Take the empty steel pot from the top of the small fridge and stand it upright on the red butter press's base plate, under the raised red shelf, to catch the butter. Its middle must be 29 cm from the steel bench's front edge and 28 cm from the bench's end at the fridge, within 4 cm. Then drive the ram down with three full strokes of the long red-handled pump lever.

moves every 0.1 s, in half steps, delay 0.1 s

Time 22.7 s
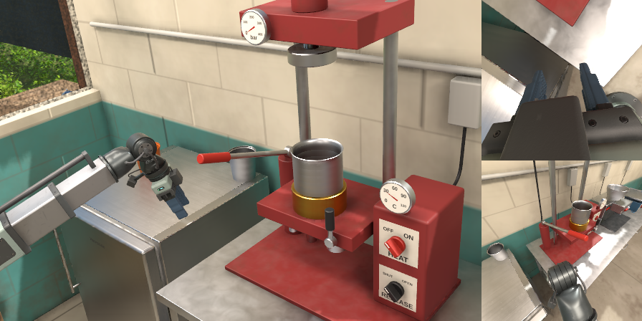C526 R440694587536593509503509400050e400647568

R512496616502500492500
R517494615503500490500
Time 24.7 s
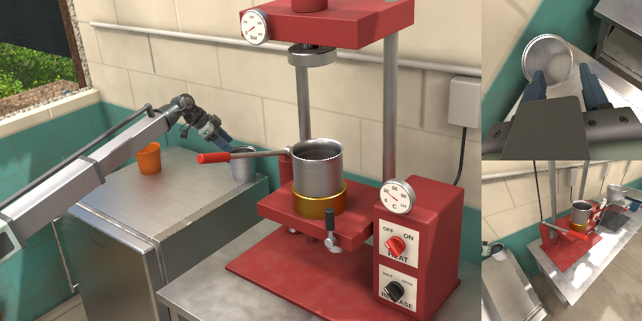C526 R470695689561578515505515401050e419655661

hold
R500500500
R503504499501500498500
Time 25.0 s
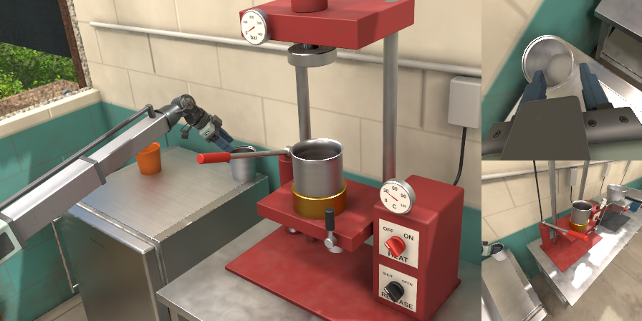C526 R470695689561578515505515401050e419655661

R509510500501502494500
R516518499500502487500
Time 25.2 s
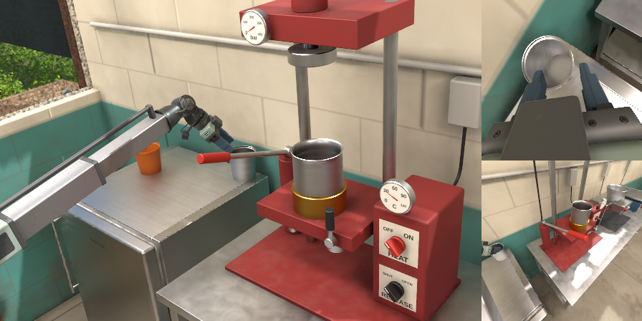C526 R471696688562577516506516401050e420655661

R522526500501502480500
R525530499500504478500
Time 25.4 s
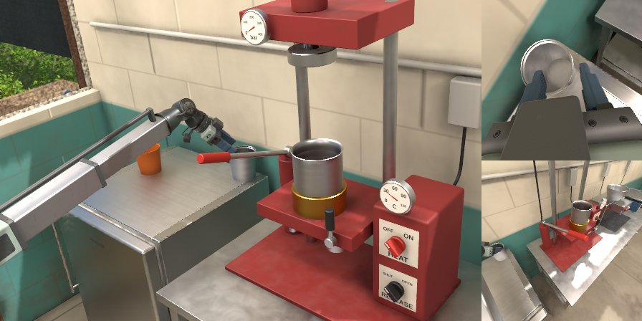C526 R473699688567572515506516401050e419661661

R527530500501504476500
R525526499502504479500
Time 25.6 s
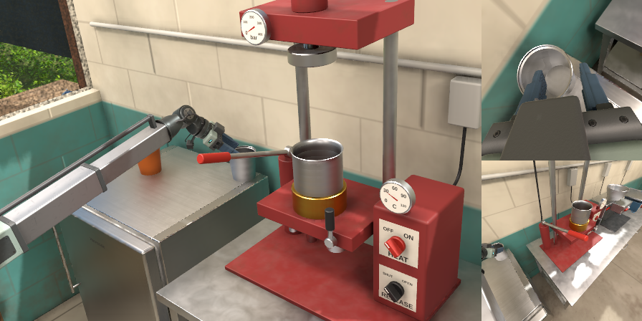C526 R476702689574566514505515401050e418667661

R523526499501504480500
R522524500501502485500
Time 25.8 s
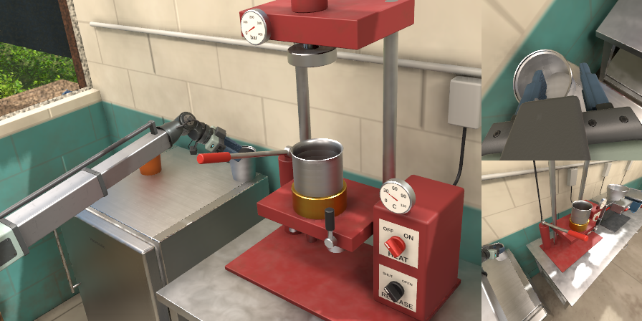C526 R478704688578561514505516401050e418672661

R521526502501502489500
R518522500
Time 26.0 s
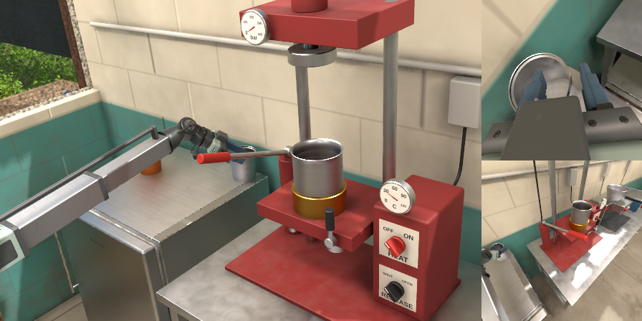C526 R480707688580558514505516401050e418674661

R513518500499500497460
R510512498500500500460
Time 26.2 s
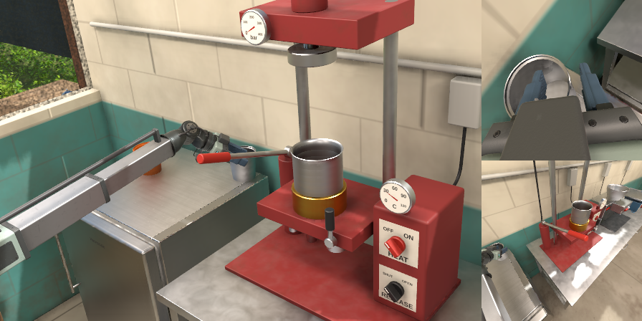C526 R482709689581557513505516401050e420678662

R507508499500500500460
hold
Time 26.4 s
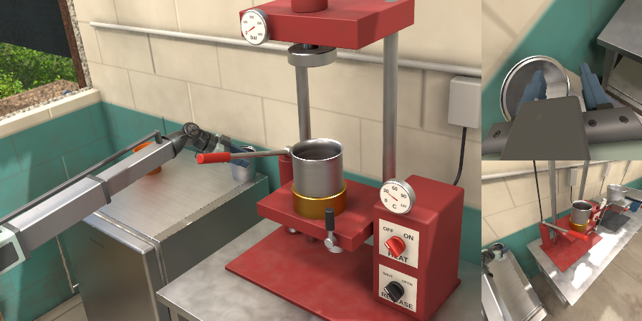C526 R483710688581557513505516401043e420679662

R502502501500500500460
R500500500500500500466
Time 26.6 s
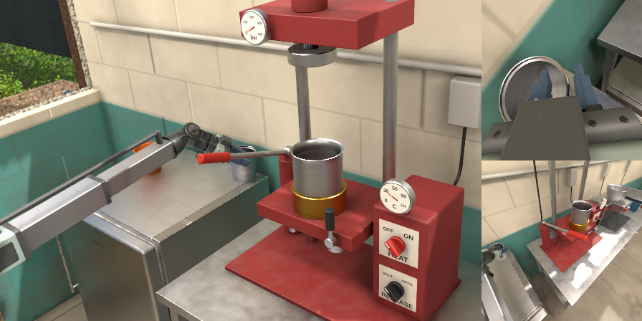C526 R483710689581557513505516401025e421679662

hold
hold
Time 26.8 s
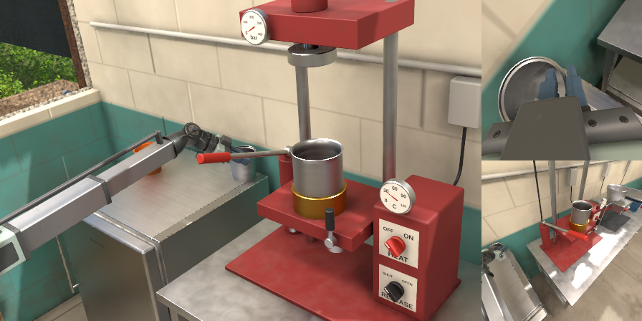C526 R483710688581557513505516401012e421679662

hold
hold
R501494498
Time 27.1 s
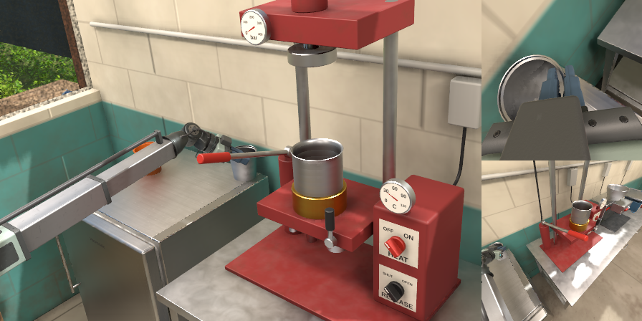C526 R483710688581557513505516401012e421679662

R500484496
R499466484
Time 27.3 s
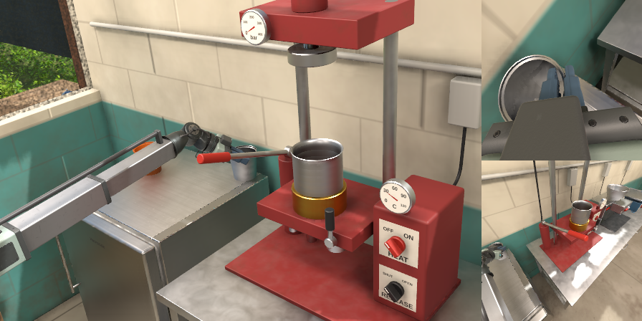C526 R483709688581557513505516401011e421678661

R499454470
R499446445
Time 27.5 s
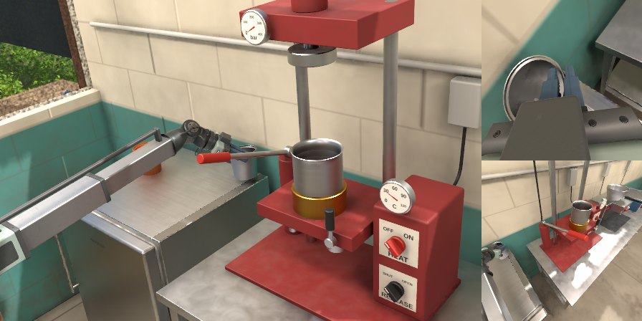C526 R483704685581557513505516401011e420674659

R499448423500498500500
R500460403
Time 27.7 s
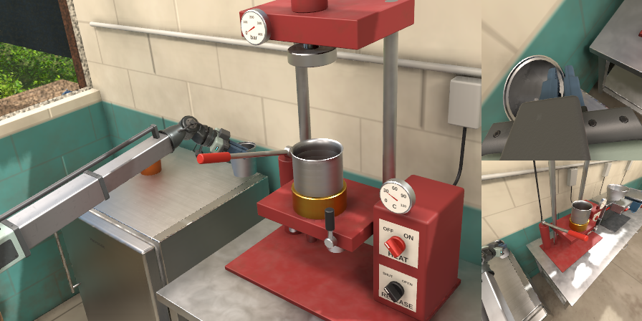C526 R483699678581557514506516401011e420669651

R500472396500496500500
R498484391500496500500
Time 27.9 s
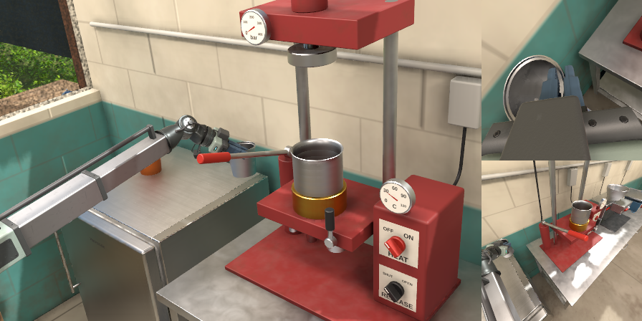C526 R483696667581557515507516401011e420666641

R499492389500494500500
R498500391500494500500
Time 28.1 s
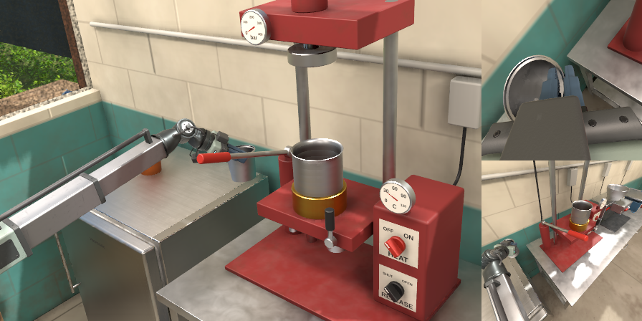C526 R483695656580557516509516402011e419665629

R499504389500494500500
R500506392501496498500
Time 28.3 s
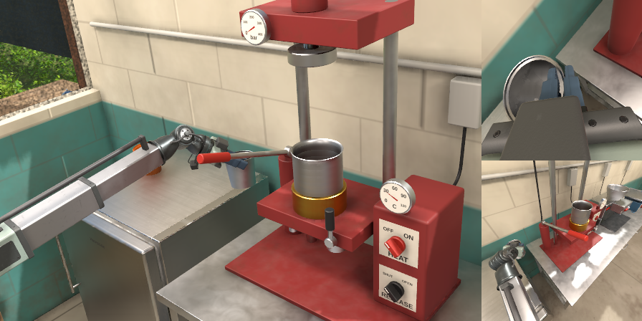C526 R483695645580557518511516402011e419666617

R500508390500496500500
R498512391500494500500
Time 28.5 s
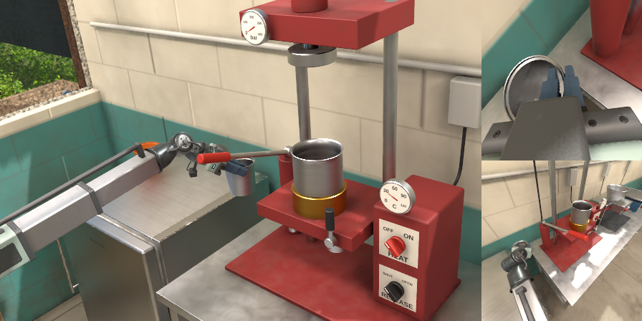C526 R483696633580557520513516402011e418667606

R498514391500494500500
R500518392500494500500
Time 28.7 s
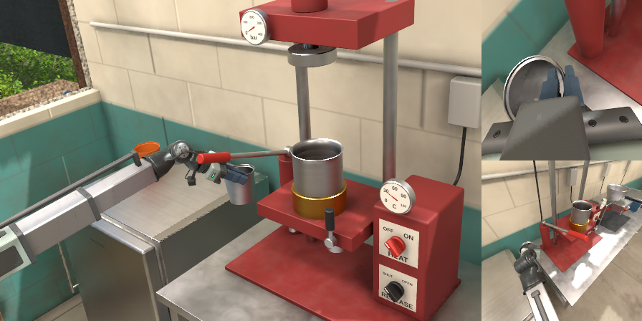C526 R483698621579557522515516402011e417668594

R500518394500494500500
R501516393500494500500
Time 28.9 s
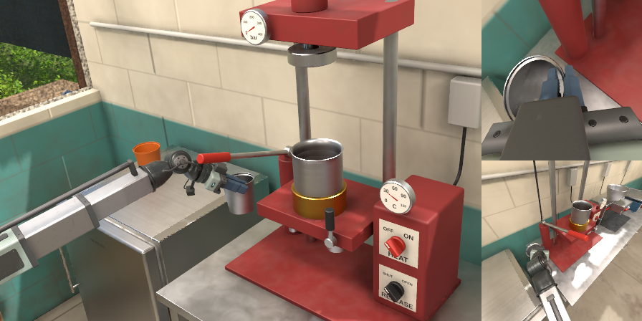C526 R483700610579557523517516403011e417670583

R501516393500496500500
R501518393500496500500
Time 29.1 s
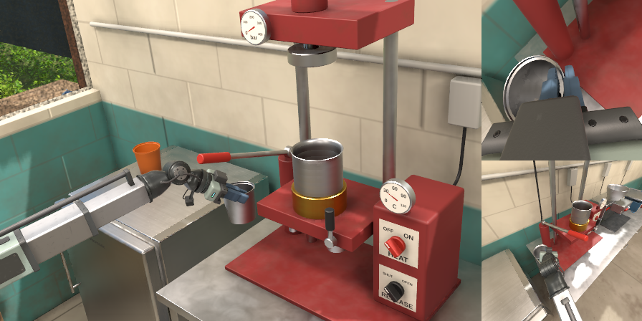C526 R483701599578557525519516403011e417672572

R503518394500494500500
R505518390500494500500
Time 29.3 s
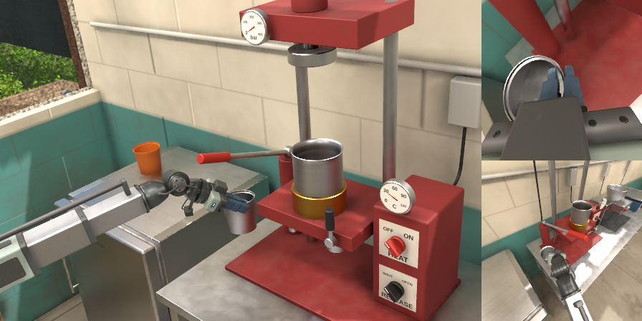C526 R483703588578557527521516404011e417673561

R508518394500494500500
R509518392500494500500
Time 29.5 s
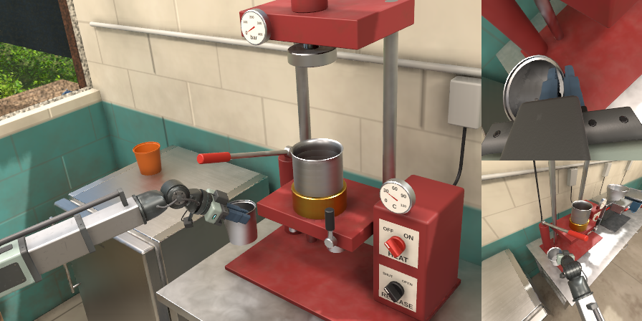C526 R484705576577557529524516404011e417675550

R511516395500496500500
R516516396500496500500
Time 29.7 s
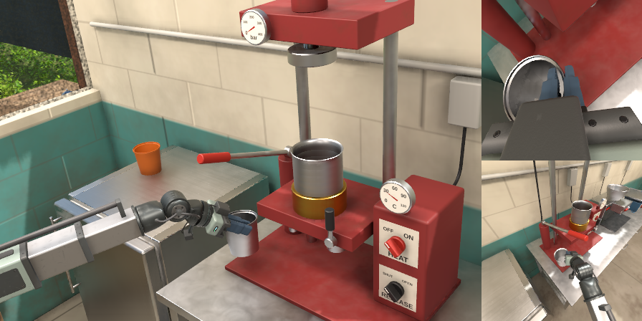C526 R485706568577557530525516405011e418676544

R520516400500494500500
R523516413
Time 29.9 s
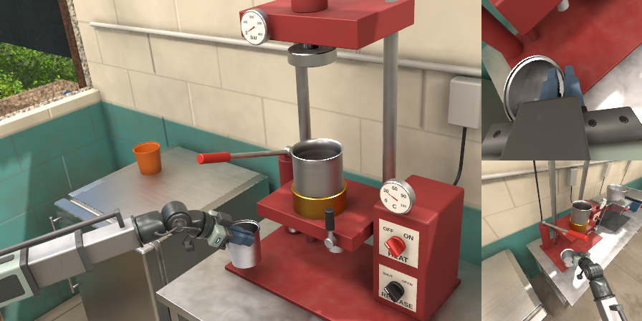C526 R487709555576557532528516405011e420678529

R521512432500496500500
R518508453
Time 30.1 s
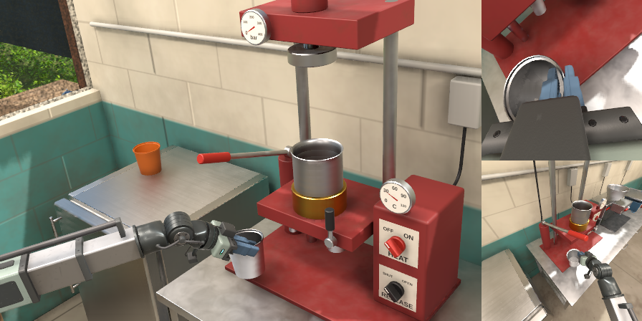C526 R490710547576557533529516406011e422680522

R512506472
R506504488
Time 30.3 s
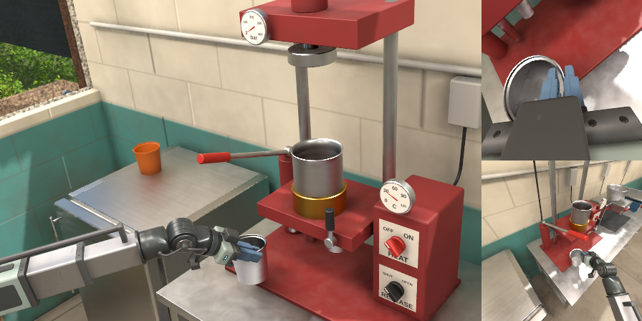C526 R491710544575557533530516406011e423680520

hold
hold
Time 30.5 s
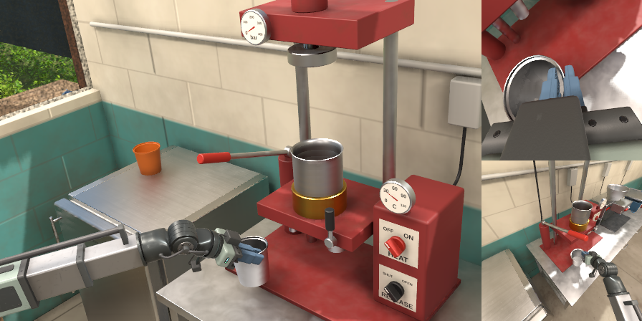C526 R491711543575557533529516406011e424680519

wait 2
R510500503502500501500
R520502506504500502500
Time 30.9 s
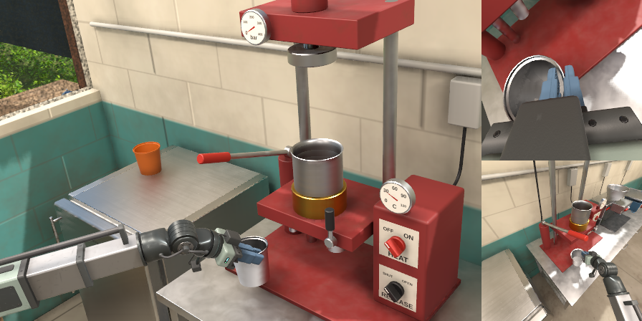C526 R491711543575557533529516406011e424680519

R538506513504500505500
R553510519506500505500
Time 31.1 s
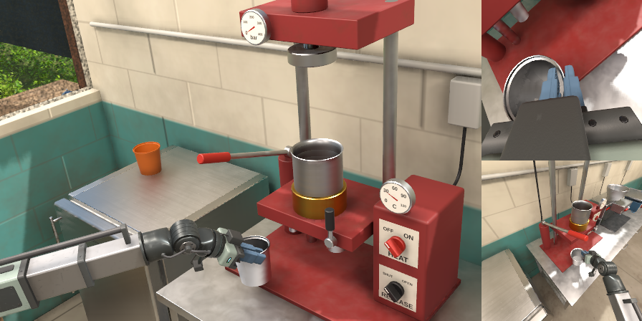C526 R494711544575557534529518406011e428680519

R563512521508500506500
R564512520508500506500
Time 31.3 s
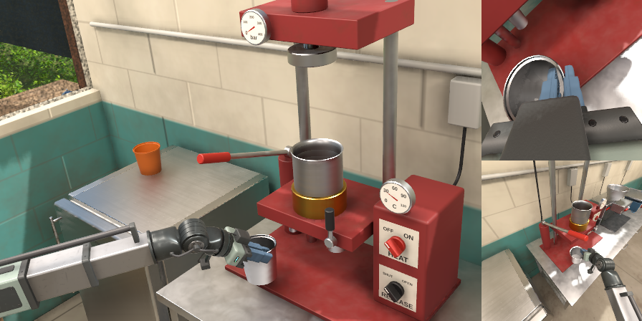C526 R500712546574558535529520406011e435681521

R561512518508500506500
R554514517
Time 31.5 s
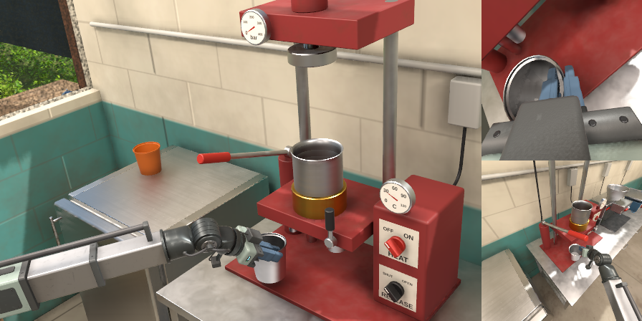C526 R507714548572559537528524407011e443682522

R546514515504500502500
R541514512
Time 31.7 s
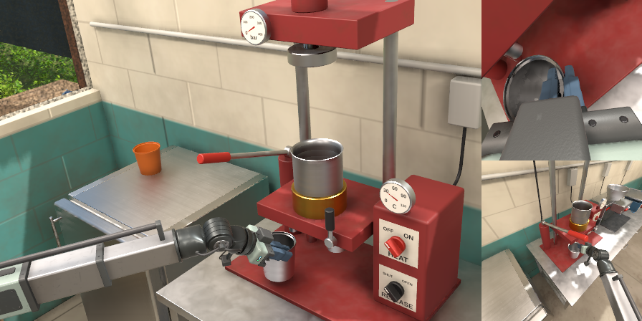C526 R512715550572559538528526407011e448683523

R534512508
R529512508
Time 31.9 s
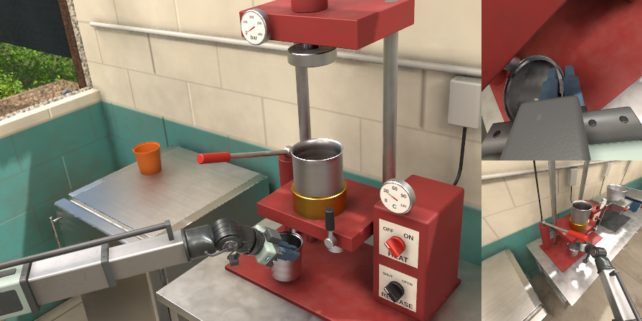C526 R516717551571559538528526408011e452684524

R523512507
R515512506
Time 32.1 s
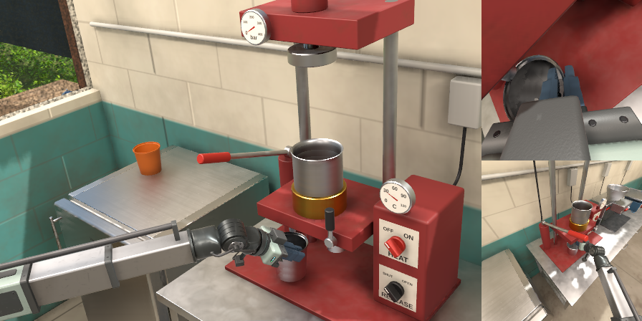C526 R519718552571559538528526408011e455686525

R510508503
R505506503
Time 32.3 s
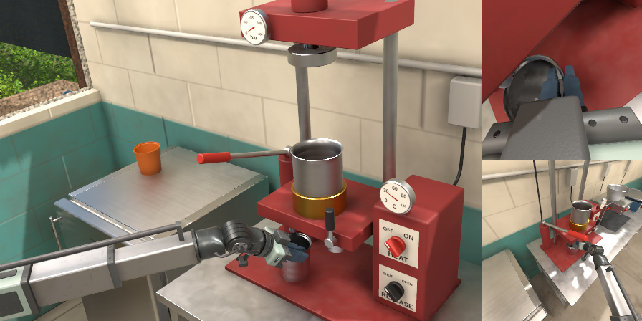C526 R521719553571559538528526408011e456686525

hold
hold
